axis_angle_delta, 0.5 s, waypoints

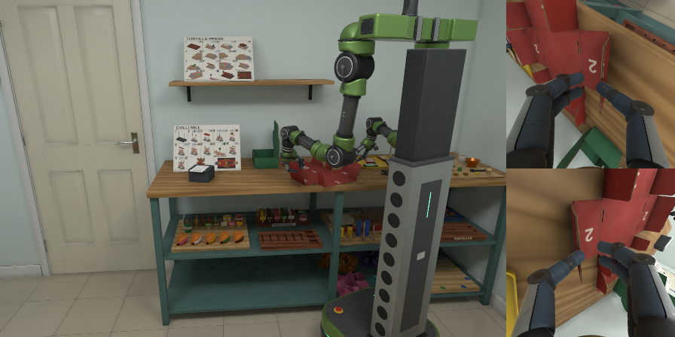R 494 -228 968, 15 61 -77, -11 79 60, 18, tips 0 -17 144, 12 18 146, -12 18 146. L 494 193 969, 14 -62 -77, 12 79 -61, 17, tips 0 17 144, 12 -18 146, -12 -18 146. Base. Camera -1032 1237 1542, 85 -43 -30, -45 -89 -1

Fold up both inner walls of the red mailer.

right position: -0.1 7.9 -3.0; rotation: 0.88 0.43 0.19 1.4; gripper: 1.8; thumb: 0.0 -0.1 0.1; index: 0.0 0.0 0.0; middle: 0.0 0.0 0.0
left position: -0.2 -7.8 -2.9; rotation: -0.84 0.53 0.08 1.1; gripper: 1.8; thumb: 0.0 0.1 0.1; index: 0.0 0.0 0.0; middle: 0.0 0.0 0.0
base: 0.0 0.0 0.0
